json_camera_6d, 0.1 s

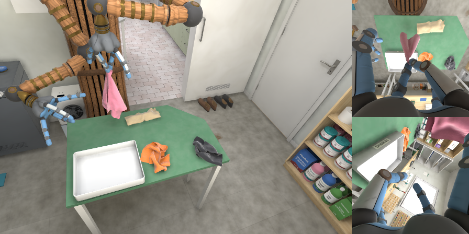R -532 11 1003, 89 44 12, 29 -34 -90, 29, tips 0 -25 179, 146 0 157, 0 24 179, -146 0 157. L -329 -239 969, -10 70 70, 42 -62 67, 0, tips 0 8 181, 115 0 177, 0 -6 182, -115 0 177. Base. Camera 1860, 9 -70 -70
{"right": {"position": [-0.532, 0.011, 1.003], "rotation": [0.358, -0.832, 0.425, 0.286, -0.335, -0.898], "gripper": 0.029, "thumb": [0.000, -0.025, 0.179], "index": [0.146, 0.000, 0.157], "middle": [0.000, 0.024, 0.179], "ring": [-0.146, 0.000, 0.157]}, "left": {"position": [-0.329, -0.239, 0.969], "rotation": [-0.904, -0.357, 0.233, 0.416, -0.615, 0.670], "gripper": 0.000, "thumb": [0.000, 0.008, 0.181], "index": [0.115, 0.000, 0.177], "middle": [0.000, -0.006, 0.182], "ring": [-0.115, 0.000, 0.177]}, "base": [0.000, 0.000, 0.000]}

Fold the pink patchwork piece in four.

{"right": {"position": [-0.528, 0.015, 1.011], "rotation": [0.315, -0.893, 0.322, 0.200, -0.270, -0.942], "gripper": 0.029, "thumb": [0.000, -0.025, 0.179], "index": [0.146, 0.000, 0.157], "middle": [0.000, 0.025, 0.179], "ring": [-0.146, 0.000, 0.157]}, "left": {"position": [-0.329, -0.239, 0.969], "rotation": [-0.904, -0.358, 0.234, 0.417, -0.615, 0.670], "gripper": 0.000, "thumb": [0.000, -0.013, 0.168], "index": [0.115, 0.000, 0.177], "middle": [0.000, 0.023, 0.165], "ring": [-0.116, 0.000, 0.177]}, "base": [0.000, 0.000, 0.000]}
